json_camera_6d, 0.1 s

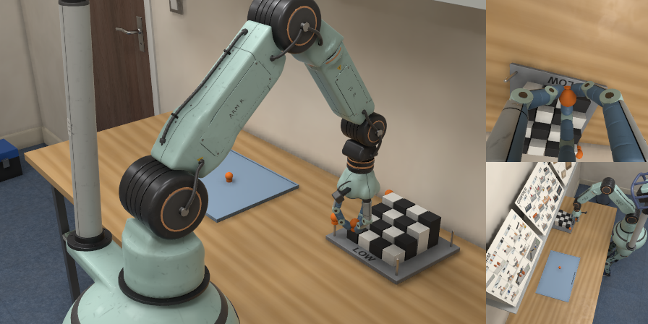R 262 147 1481, 1 89 45, -35 -42 84, 11, tips 0 -13 145, 12 7 145, -12 7 144. Base. Camera 897, -3 -90 -44
{"arm": {"position": [0.262, 0.147, 1.481], "rotation": [-0.936, 0.165, -0.311, -0.352, -0.418, 0.838], "gripper": 0.011, "thumb": [0.000, -0.013, 0.145], "index": [0.012, 0.007, 0.145], "middle": [-0.012, 0.007, 0.144]}, "base": [0.000, 0.000, 0.000]}

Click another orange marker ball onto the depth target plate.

{"arm": {"position": [0.304, 0.163, 1.451], "rotation": [-0.936, 0.168, -0.308, -0.351, -0.413, 0.840], "gripper": 0.025, "thumb": [0.000, 0.013, 0.127], "index": [-0.020, -0.012, 0.115], "middle": [0.020, -0.011, 0.117]}, "base": [0.000, 0.000, 0.000]}
